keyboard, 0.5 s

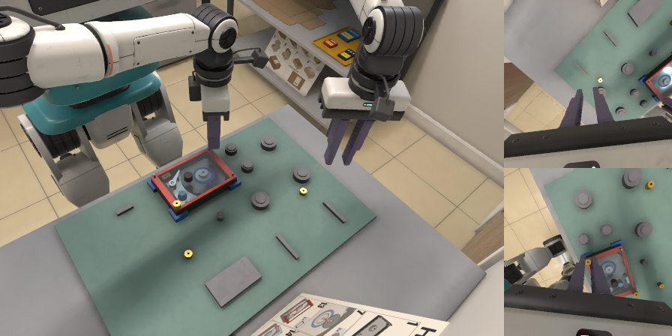R -34 565 523, 0 100 0, 14 0 -99, 13. L 207 498 436, 0 100 0, -100 0 -5, 24. Base. Camera 634, 7 78 62, 100 -9 0

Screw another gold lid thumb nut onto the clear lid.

R> a9 f3 s1 x13
